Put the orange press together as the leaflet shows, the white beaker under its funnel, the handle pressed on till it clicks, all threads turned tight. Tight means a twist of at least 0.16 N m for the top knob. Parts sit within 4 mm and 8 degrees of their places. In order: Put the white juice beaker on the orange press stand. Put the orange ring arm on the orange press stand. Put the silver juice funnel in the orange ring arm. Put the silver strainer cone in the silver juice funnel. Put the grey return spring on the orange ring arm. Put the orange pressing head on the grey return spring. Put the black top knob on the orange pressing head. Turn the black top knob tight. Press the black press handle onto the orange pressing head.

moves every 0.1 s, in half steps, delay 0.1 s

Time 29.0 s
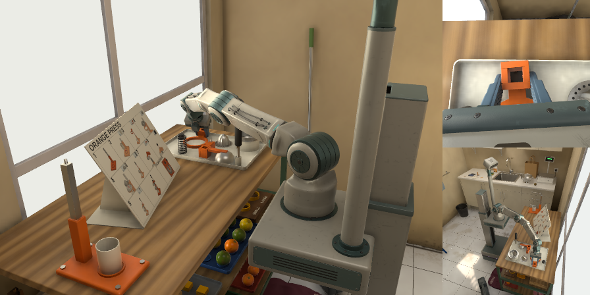C524 R477676677518583553595500468040e503609568

R500456498500498500500
R496424491500496500500
R495406478500494500500
R488400460500488500500
R486404444500484500500
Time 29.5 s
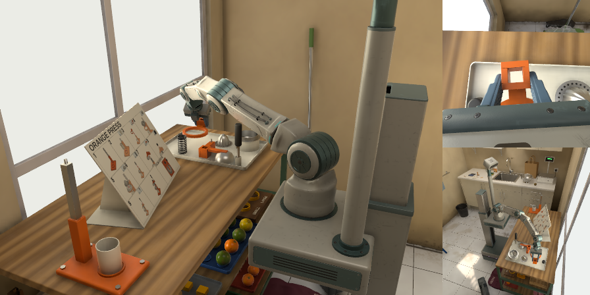C524 R476660674516582554596500472040e502598565

R482414426500478500500
R480424416500472500500
R478432409500468500500
R477438404498468500500
R477446402498466500500
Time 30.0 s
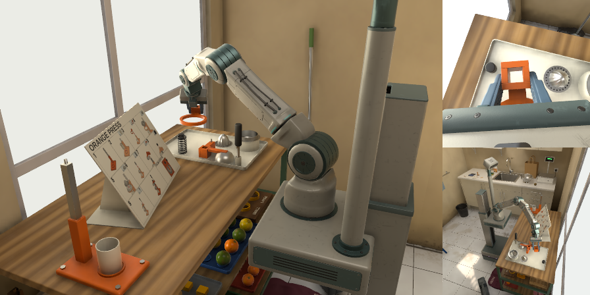C524 R471639653502582557600500496040e502567545

R476450400500466500500
R476452398500466500500
R475454396498468500500
R475458396498468500500
R475460396500466500500
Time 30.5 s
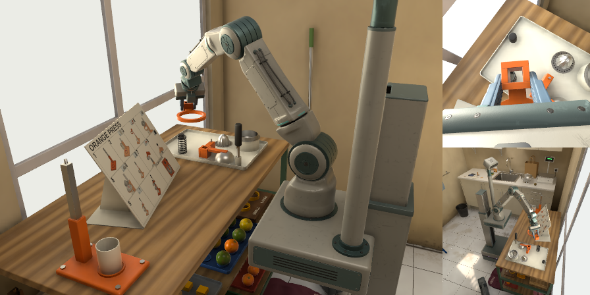C524 R464626623483582554595500530040e517542523

R475460394500466500500
R475460394498466500500
R473464391498466500500
R473466391498466500500
R473466391498466500500
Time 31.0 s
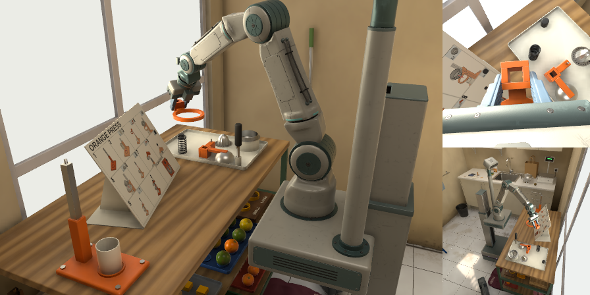C524 R458617598468582547583500556040e530533513

R473466391500466500500
R472468391500466500500
R472470391498466500500
R470470391498468500500
R472472391500468500500
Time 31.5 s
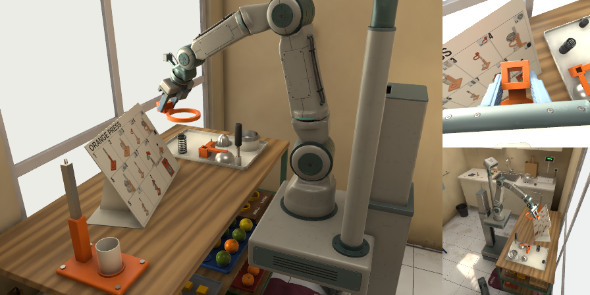C524 R450608566454582533559500581040e546527502

R470474389500472500500
R470476391498476500500
R470478391498482500500
R469478392500486500500
R467480392500492500500
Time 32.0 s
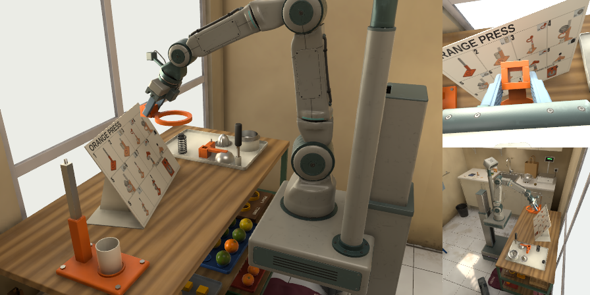C524 R442602536448582524542500591040e552526498

R465482394498496500500
R465486394
R465488394
R463490393
R460490395
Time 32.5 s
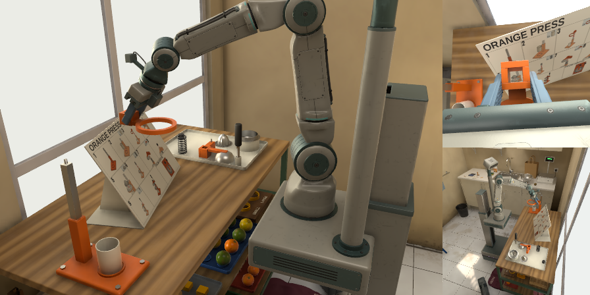C524 R433598508448582523540500591040e547526495

R458492394500498498500
R460494397
R459496400
R461498409498500500500
R469498427
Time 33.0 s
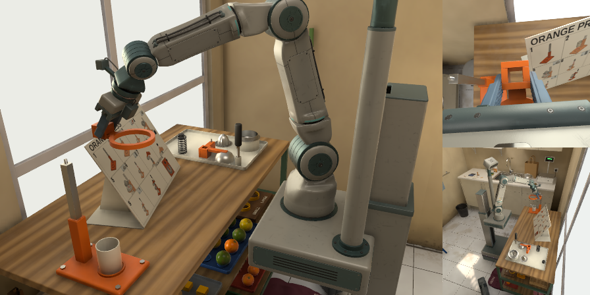C524 R423597483448583523540500592040e537529491

R479498450
R491498475
R497498493
R502498500
hold
hold
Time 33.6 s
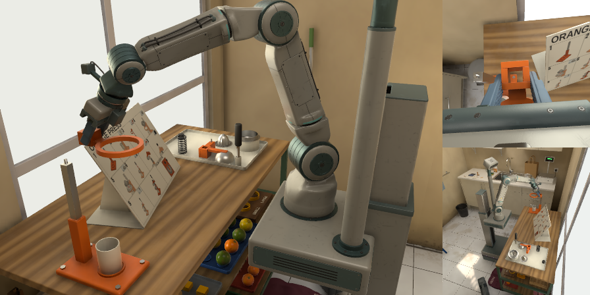C524 R419597474448583522540500592040e531531487

hold
R492498488
R483500474
R471502455
R465504445
R464506443e457524465
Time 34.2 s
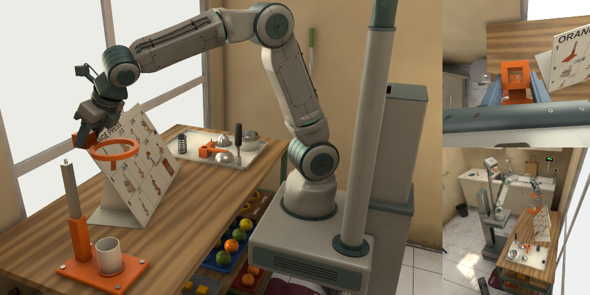C524 R415597469448583522540500592040e527533485

R467510447
R478514460
R488516479
R495508493500500500500
hold
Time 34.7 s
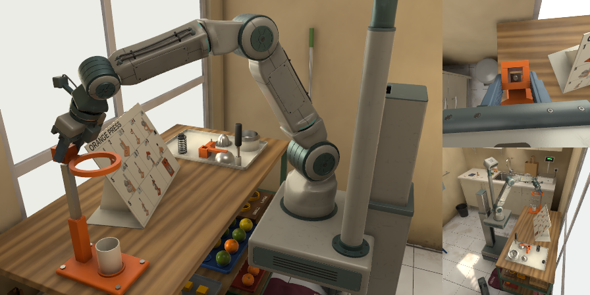C524 R408601457448583522540500592040e518538478

hold
hold
hold
R502506500500498498500
R504514501
R502518500
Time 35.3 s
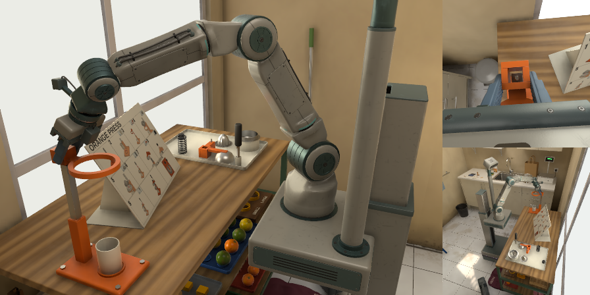C524 R408602457449583522539500592040e517538478

R502514500
hold
hold
hold
R500498500
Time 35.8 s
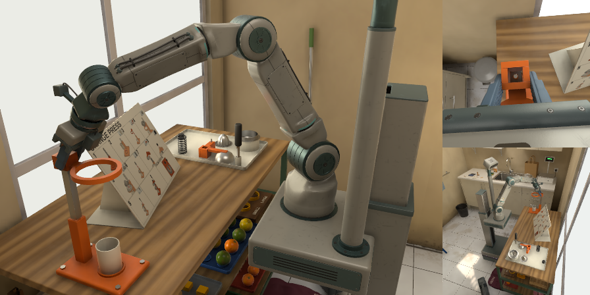C524 R408605457449583522539500592040e517538478

hold
R500506500
R500522500
R502542500
R502560500
R502572500
R502578500
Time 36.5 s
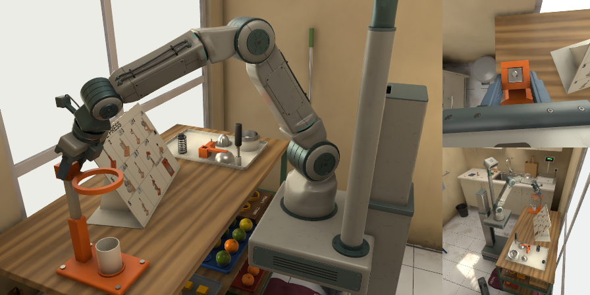C524 R408613457449583522539500592040e516539477

R502578502
R502576502
R502568502
R502558500
R502542502
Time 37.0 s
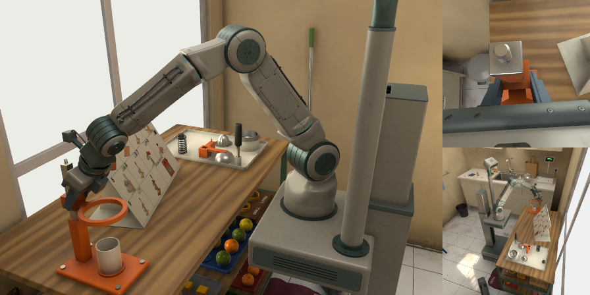C524 R408635457449583522539500592040e509545472

R504530501
R502516502
R502504502
R502504502498502498500
hold
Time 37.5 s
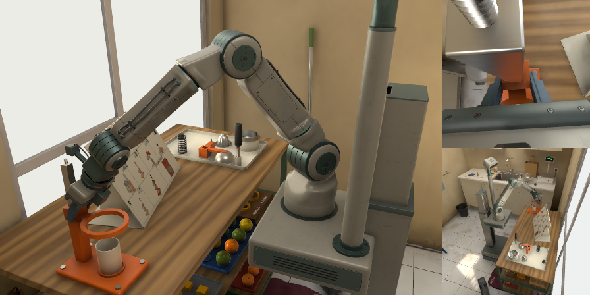C524 R408640456448583522539500592040e508546471

hold
R500498500500500500500
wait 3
R500500500500500500516
hold
hold
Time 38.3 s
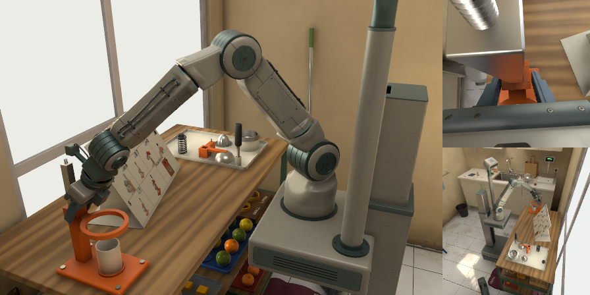C524 R408640456448582522539500592056e508546471

hold
R504494499
R515482497
R526466494498500498500
R534452493
R539448511500500500500
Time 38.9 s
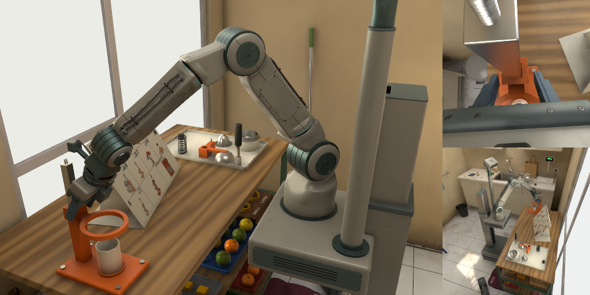C524 R411637456449583522539500592056e511544472

R542452540
R543462571
R543474592
R543484600
R544488602
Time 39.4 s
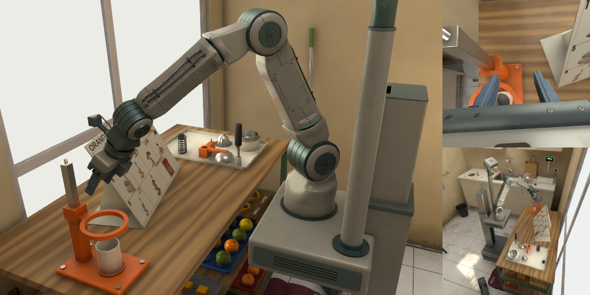C524 R423625471449583522539500592056e527533483

R544492604
R544494604
R544498602
R544498602
R544498602
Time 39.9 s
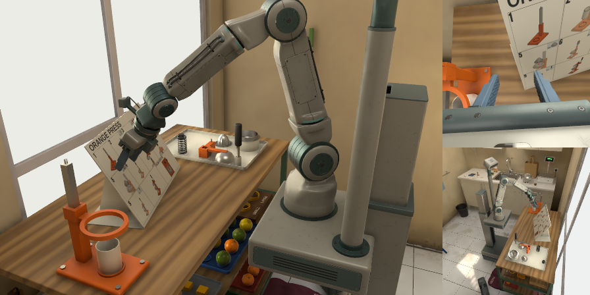C524 R435624499449583522539500592056e540528492

R546500603500502498500
R548502603499502496540
R551504602498500491540
R551504602496498489540
R551504600494498488518
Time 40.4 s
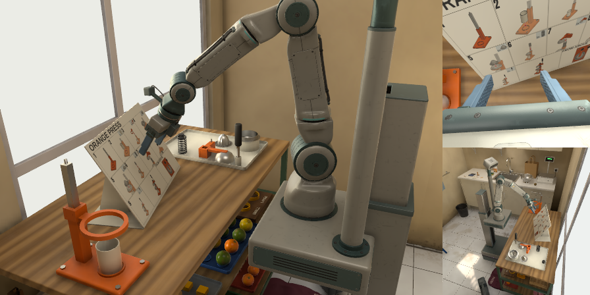C524 R448625526453586520539500592101e547526498

R551504600494500488500
R553504598497500487500
R555506599497498487500
R556508597495498487500
R557508599495500487500
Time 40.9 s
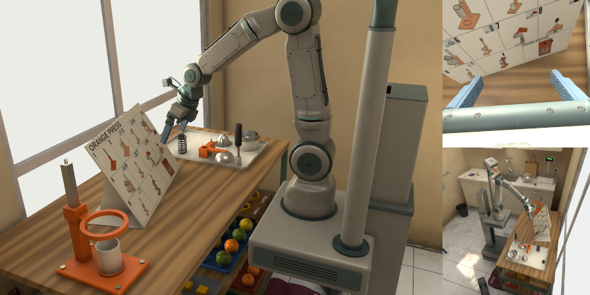C524 R462626553463591516538500592110e547527504

R558508597495500487500
R558510595495498487500
R558510595495498487500
R560510596497500487500
R562510596497500487500
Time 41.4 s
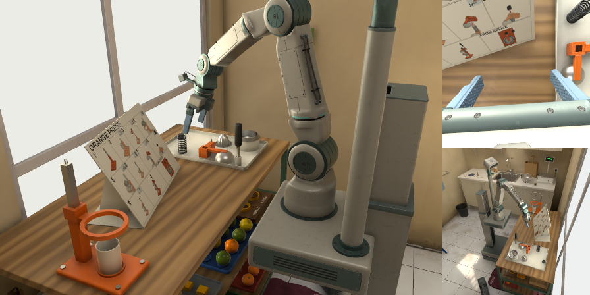C524 R476628576473596511537500593110e542529512

R563510594494500488500
R563512594494500488500
R563514592496500489500
R563514592498500491500
R563514592499500494500e487530559
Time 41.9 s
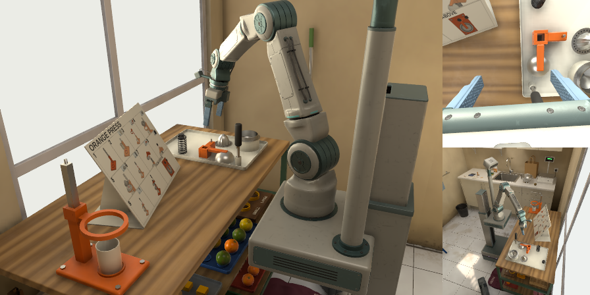C524 R494631604485599506537500593110e536536530

R565516591e493530560
R566518589e500532562
R568522589
R568526587
R567532583
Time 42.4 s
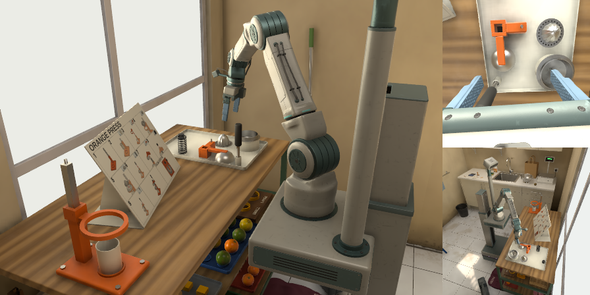C524 R512636628487599505537500593110e536546547

R567540577
R561552567
R548558550
R527554527
R512540511
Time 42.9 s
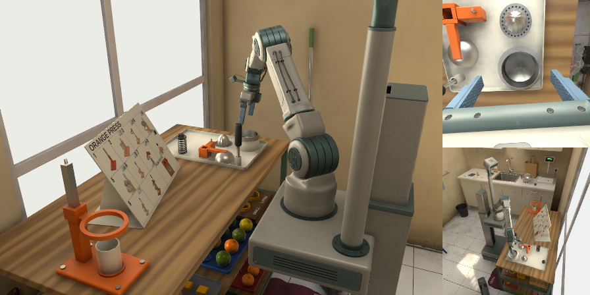C524 R527649645487599505537500593110e540557562

R503520503
R502506500
hold
hold
hold
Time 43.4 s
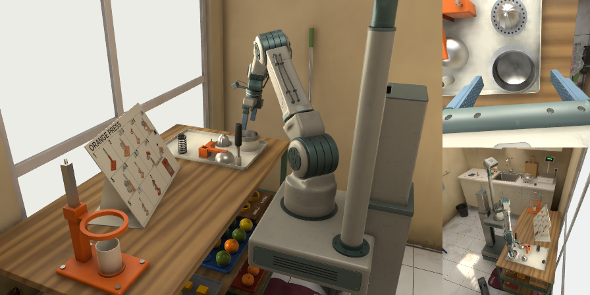C524 R528653646487599506537500593110e540558563

R497514495
R496528491
R498544491500500502500
R499552496
R500548498
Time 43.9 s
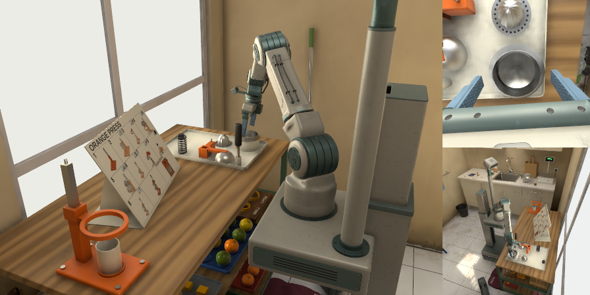C524 R527660644486599505537500593110e540559564

R500532500
R500514500
R500504500
hold
R500500500500500500475
hold
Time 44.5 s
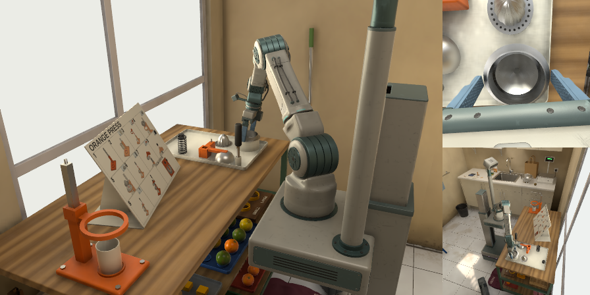C524 R527666644486599505537500593110e540562566

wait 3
R500502500500500500494
hold
hold
R498482500
R498460500
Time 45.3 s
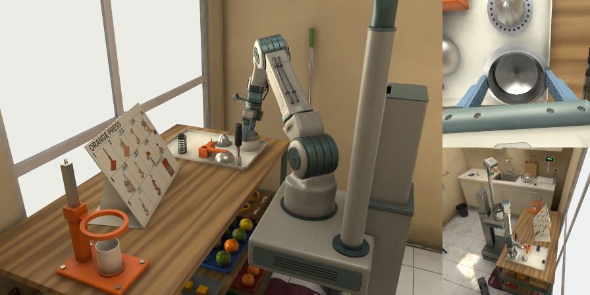C524 R528666644486599505537500593090e540562567

R500436500
R498426498
R480422487
R460424470e482462455
R440434449
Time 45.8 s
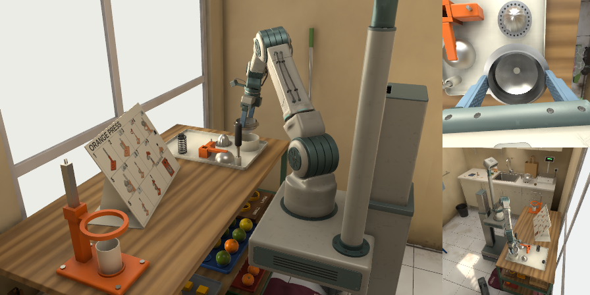C524 R525648643486599506537500593090e540555561

R429448435500498500500
R428460422500496500500
R429468416500496500500
R430474412500496500500
R432478411500494502500
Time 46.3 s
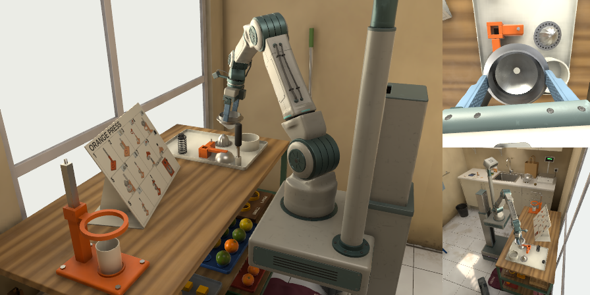C524 R505636621486599506535499594090e534542540

R435480407500494502500
R438482404498494500500
R440482402498494500500
R442484403500494500500
R447484400500496502500
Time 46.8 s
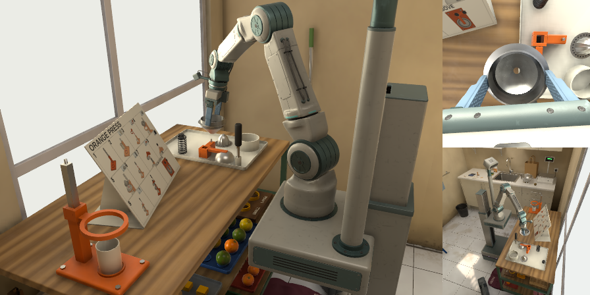C524 R488631596485599505530500595090e535534524

R447486398500496502500
R449486398500494500500
R452488397500494500500
R454488395500494500500
R457488394500494502500
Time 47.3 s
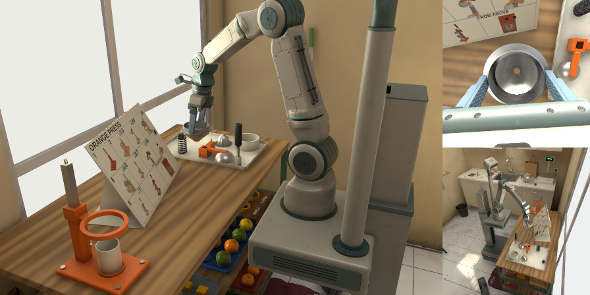C524 R475628568484599505526499597090e540529511

R458490394498494502500
R461490393498496500500
R463490393500494500500
R463490391
R465492392500494502500
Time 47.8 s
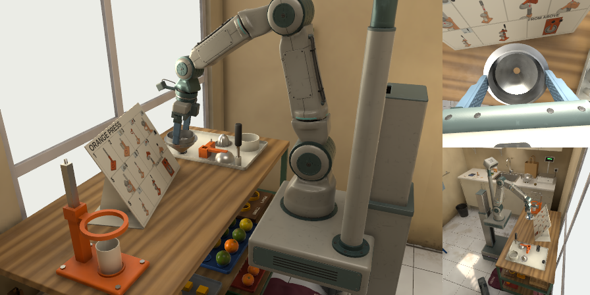C524 R465625539483598505521499598090e544527502

R465494392
R466494390498494500500
R466494390498494500500
R465494392500494502500
R467496392500494502500
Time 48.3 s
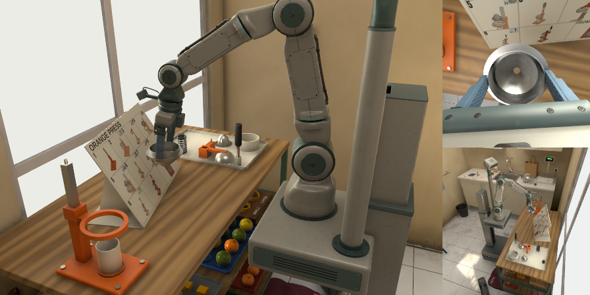C524 R455624510482598504516499599090e544527497

R465496392
R463496391500496500500
R463498391500496500500
R463498393498496500500
R461498399
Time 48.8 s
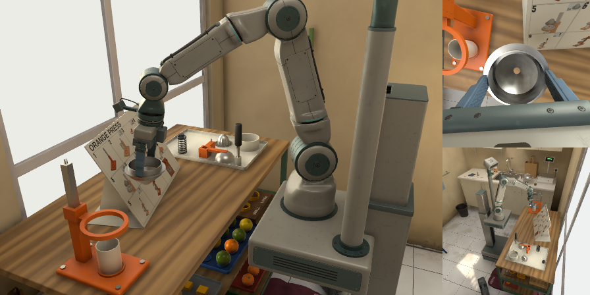C524 R447623484482598503513499599090e537529494

R462500407
R470500425500498502500
R477498448
R490498473
R497500493500500500500
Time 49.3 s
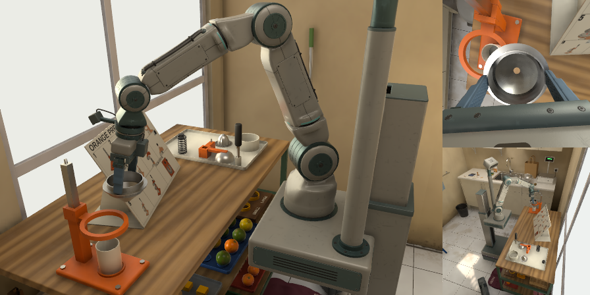C524 R438623464481598503512499599090e527532488

R500500500
hold
R498498498
R491500486
R480502469
R470510450
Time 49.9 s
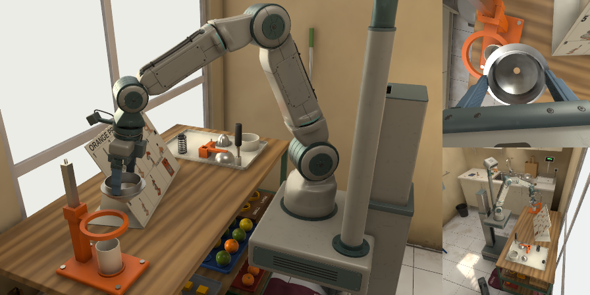C524 R437623462481598503512499599090e524534486

R463518438
R466536443
R471550456
R483552476
R494544492
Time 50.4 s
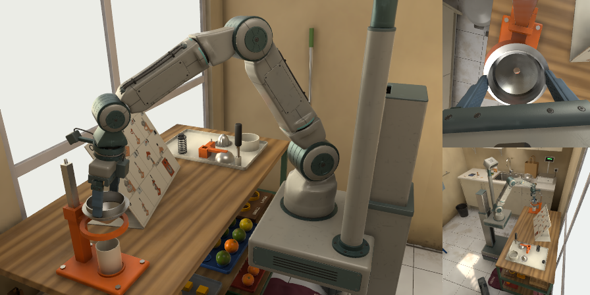C524 R429631449481598503512499599090e514540481

R500534500
R502526502
R500516502
hold
hold
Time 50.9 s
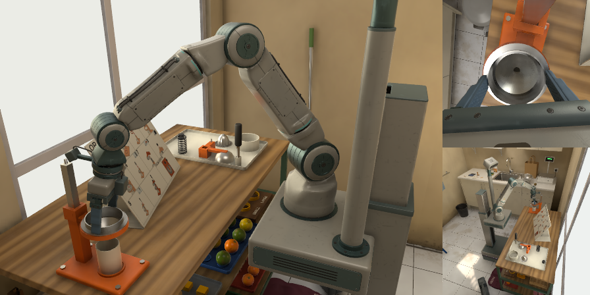C524 R428639448481598503511499599090e510542479

R500502500500500500514
hold
hold
hold
R502492502
R502474502
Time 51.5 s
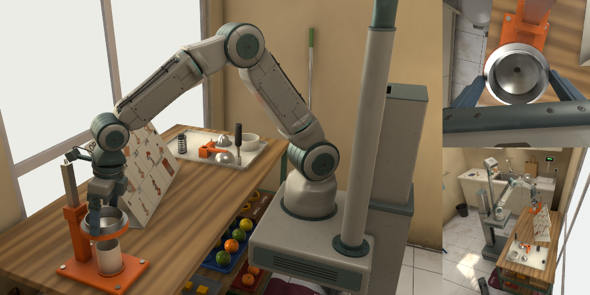C524 R428639448481598503511499599104e511542479

R505454513
R514444536
R525452563
R533466588
R537480601
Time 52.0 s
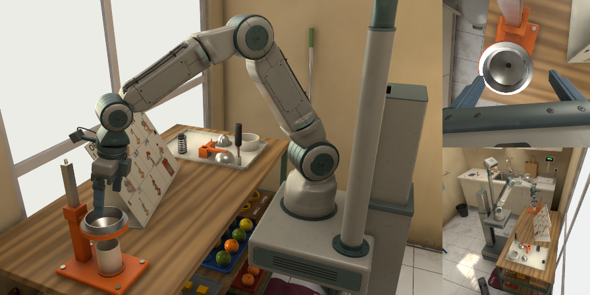C524 R431629455481598503512499599104e517537484

R537488607
R537494607500500500500
R537500607
R537502607
R537502609500502500500
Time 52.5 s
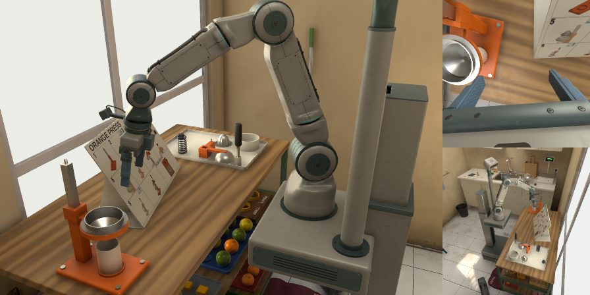C524 R442626486481598503511500599104e533530495

R537504607
R537506607500504498500
R537506607500506498472
R537508607500508498500
R537508607500508498500
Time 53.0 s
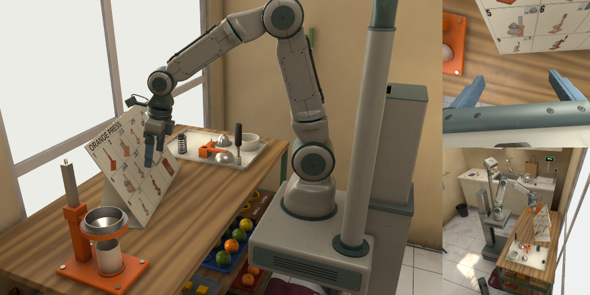C524 R452628514482598503515500599084e539528500

R537510609500510498500
R537510607500510498500
R537510607500510498500
R537512607500510498500
R537512607500510498500
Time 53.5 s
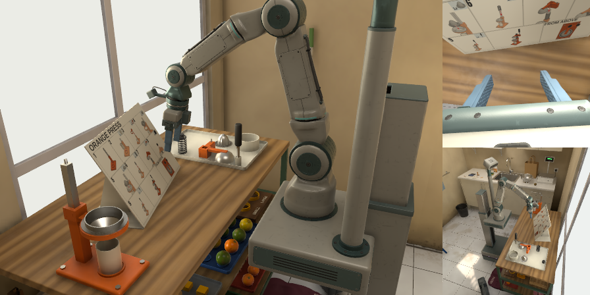C524 R461630540484599504522500597076e539529505

R537512607500510498500
R537512607500510498500
R537514607500510498500e477514538
R537514607500510498500e474516541
R537516607500510498500
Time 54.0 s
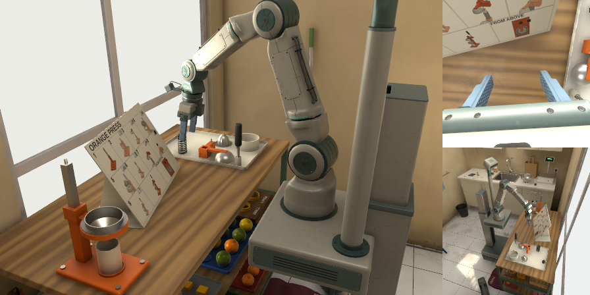C524 R472634572486599504532500595076e534532517

R539516607500510498500
R537516607500510498500
R537516607500510498500
R538518605500510498500
R538520605500510498500
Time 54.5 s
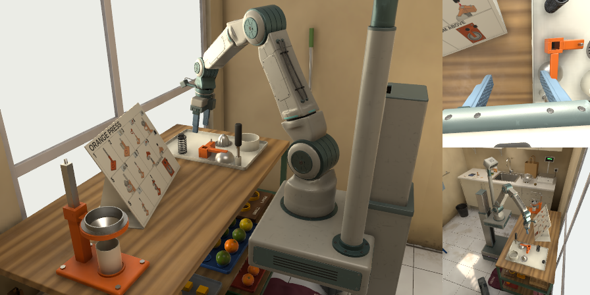C524 R481637597488599505540500592076e529538529

R536522605498510500500
R538524605498510500500
R538526605500510498500
R536528603500508498500
R537534601500508498500
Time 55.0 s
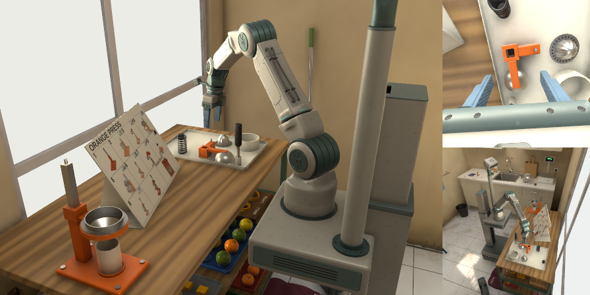C524 R492644628491599505548500587076e526554552

R537540601500508500500
R532548592
R527560580502504500500
R520564558
R511556531
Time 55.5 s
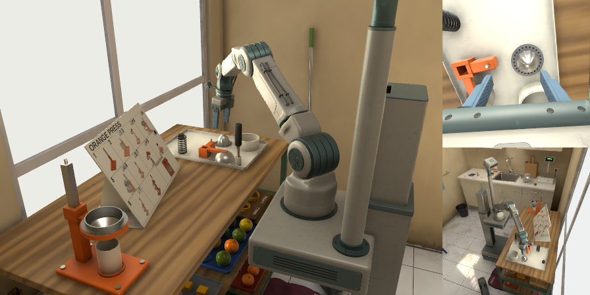C524 R499655650492600505553500585076e528570568

R504536511
hold
R500504500
hold
hold
R500514500
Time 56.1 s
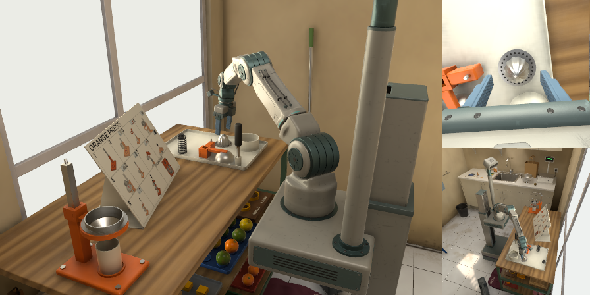C524 R501664655491599505553500585076e528576572

R500530500
R500550500498500500500
R500558500
R500552500
R500534500
